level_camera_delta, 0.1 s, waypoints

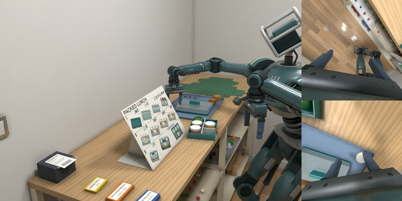R 128 663 1793, 1 100 1, -99 1 -16, 65. L 394 531 1107, 0 100 0, -10 0 99, 110. Base. Camera 751, -1 34 94, 100 3 0

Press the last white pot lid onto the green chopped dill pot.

R473505530500482501499 L500500501499500500500 B500500500
